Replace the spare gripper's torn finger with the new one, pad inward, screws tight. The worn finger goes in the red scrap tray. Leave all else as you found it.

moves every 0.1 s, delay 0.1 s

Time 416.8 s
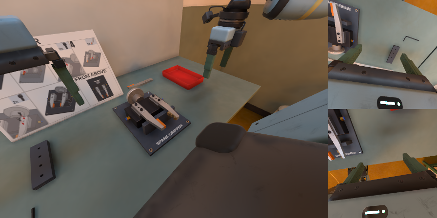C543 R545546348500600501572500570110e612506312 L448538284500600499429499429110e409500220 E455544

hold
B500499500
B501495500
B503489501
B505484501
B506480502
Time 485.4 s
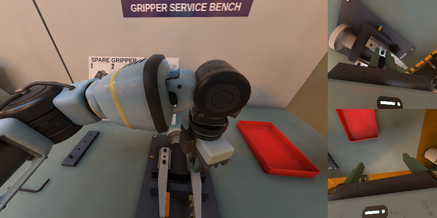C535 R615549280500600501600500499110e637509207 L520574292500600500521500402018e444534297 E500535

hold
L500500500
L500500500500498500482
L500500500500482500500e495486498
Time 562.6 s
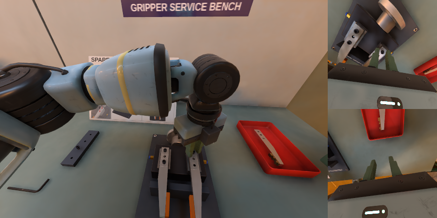C535 R590557284500600500600500499036e642532235 L520574301500600500586500551018e444525295 E500535

L500500500500442500500e500489497
L500500500499443500500
L500500500499443500500e500488496
L500500500500443500500
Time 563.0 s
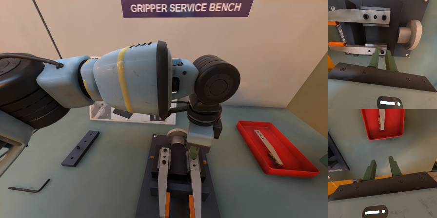C535 R590557284500600500600500499036e642532235 L520574301500600500517500599018e444521294 E500535

L500499500500443500500
L500500500500443500500e502487495
L500500500500442500500
L501500500500442499500
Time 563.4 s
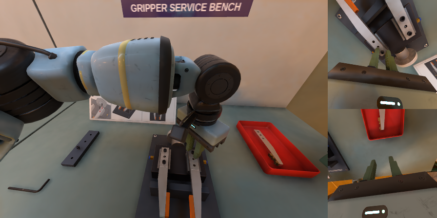C535 R590557284500600500600500499036e642532235 L520574301500600500436500577018e444516292 E500535

L500500500500443499500e501487494
L500500500499443500500
L500500500499443500500e503484492
L500500500500443500500
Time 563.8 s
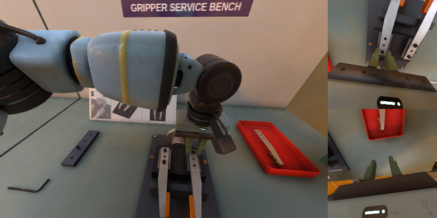C535 R590557284500600500600500499036e642532235 L520574301500600500400500501018e445510289 E500535

L500499500500443500500
L500500500500443499500e504484490
L500500500500443499500
L500499499500460500500
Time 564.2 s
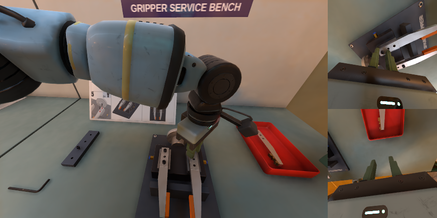C535 R590557284500600500600500499036e642532235 L520574301500600500435500424018e446504285 E500535

L500500500500483500500
hold
hold
L500500500500525500482e498505504
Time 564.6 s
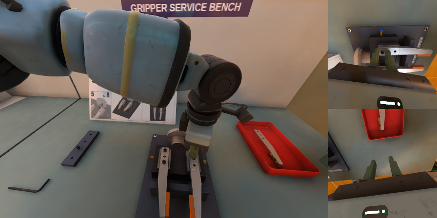C535 R590557284500600500600500499036e642532235 L520574301500600500467500406018e447501283 E500535

L500500499500548500500
L500500500500556500500
L500500500500557500500e496515509
L500500500501557500500
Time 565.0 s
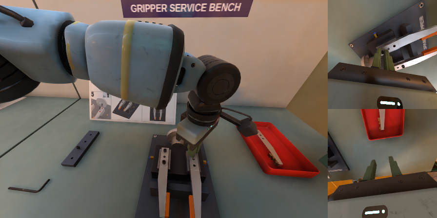C535 R590557284500600500600500499036e642532235 L520574301500600500421500439009e446506287 E500535

L500500500501556500500
L500500500500556500500e498514507
L500500500500557500500
L500500500500557500500e499514506
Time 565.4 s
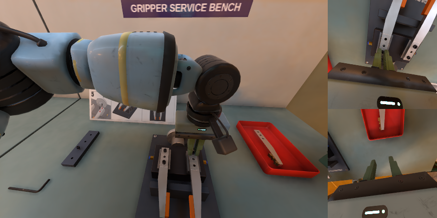C535 R590558284500600500600500499036e642532235 L520574301500600500402500519008e444512290 E500535

L500500500500557500500
L500500500500557500500e500510504
L500500500501557500500
L500500500501557500500
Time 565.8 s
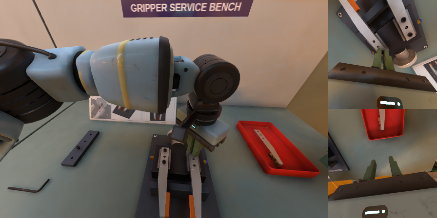C535 R590557284500600500600500499036e642532235 L520574301500600500451500587008e444517292 E500535

L500500500500557500500e501512504
L500500500500556500500
L500500500500556500500e500507502
L500500500501557500500
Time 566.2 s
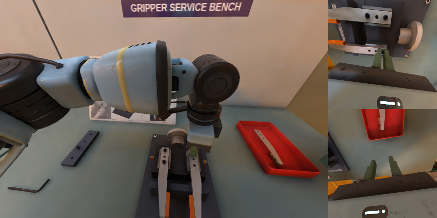C535 R590557284500600500600500499036e642532235 L520574301500600500533500594008e443523294 E500535

L500500500501557500500
L500500500500557500500e500508502
L500500499500557500500
L500500499500557500500
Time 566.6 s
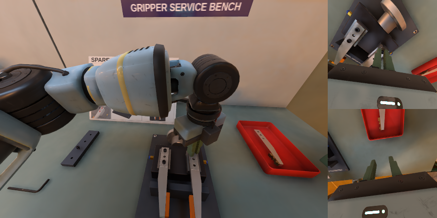C535 R590557284500600500600500499036e642532235 L520574301500600500593500536008e444526295 E500535

L500500499500553500500e501506501
L500500499500533500500
hold
L500500500500502500500
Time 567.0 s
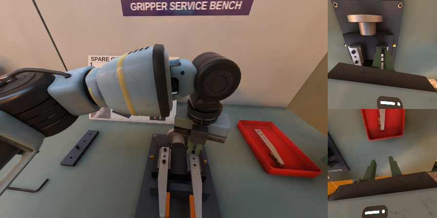C535 R590556283500600500600500499036e642532235 L520573301500600500594500467008e444528295 E500535

hold
hold
L500500499500520500500
L500500499500537500500
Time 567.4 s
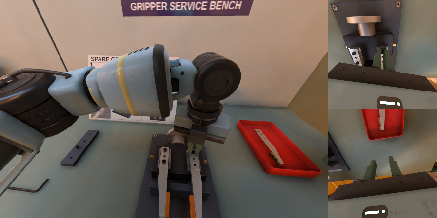C535 R590556283500600500600500499036e642532235 L520573301500600500594500465008e444528295 E500535

L500500499500527500500
L500500500500510500500
hold
hold
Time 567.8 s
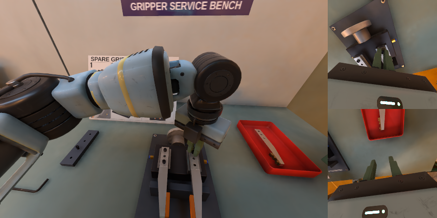C535 R590556283500600500600500499036e642532235 L521573301500600500575500434008e445530296 E500535

L499500500500520500500e499500500
L499500500500537500500
L499500500500527500500
hold
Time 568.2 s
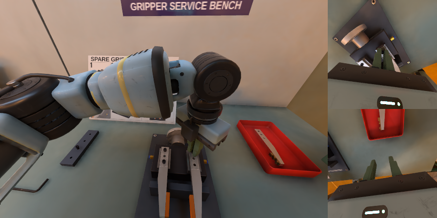C535 R590556283500600500600500499036e642532235 L520573301500600500554500416008e444531296 E500535

hold
L500500500500500500500
hold
L499500500500503500500
L499500500500520500500e501499500
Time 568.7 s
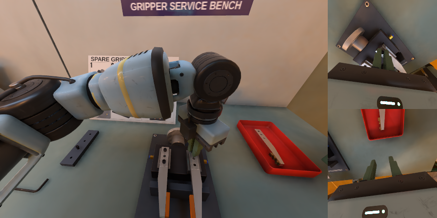C535 R590556283500600500600500499036e642532235 L521573301500600500546500411008e445531296 E500535

L499500500500535500500
L499500500500527500500
hold
hold
